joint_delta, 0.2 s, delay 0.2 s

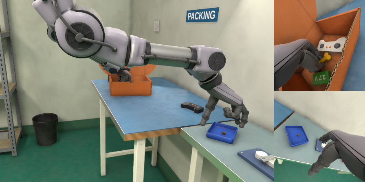R joints 28 -12 56 163 48 -170, 622 -28 104, 0 0 -100, 100 0 0, 96, tips 15 -12 123, 26 105 124, 5 106 125, -11 40 66, -27 37 60. L joints -6 32 60 -4 -38 71, 348 634 18, 0 0 -100, -49 -87 0, 9, tips 15 -32 125, 21 -58 125, 5 -55 126, -12 -43 55, -28 -40 51. Torso joints 626. Base. Camera 303 -623 377, 8 96 -28, 100 -8 4

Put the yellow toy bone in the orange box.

R500500501500500500486t500512502i499489501m500488500r500501499l500500500 L498500503501498500502t500501500i500499500m500499500r500500500l500500500 B500500500
